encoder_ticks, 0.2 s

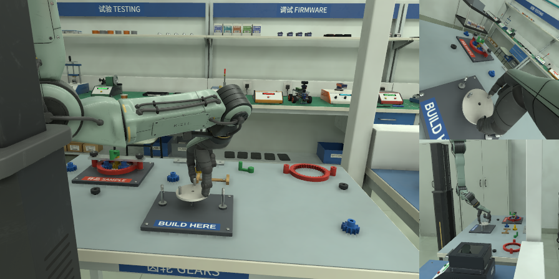R joints 59 -5 99 37 -93 -84, 357 -217 77, -1 2 -100, 88 48 0, 43, tips 19 14 149, 19 98 150, 8 55 76, -14 52 67. Torso joints 814. Base. Camera -361 -301 415, 96 8 -29, 8 -100 2
2715,1996,3171,2467,995,1088,43,19,14,149,19,98,150,8,55,76,-14,52,67,814,0,0,2048

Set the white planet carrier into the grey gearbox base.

2714,2001,3161,2465,994,1092,28,20,26,148,20,86,149,8,54,76,-14,52,67,814,0,0,2048
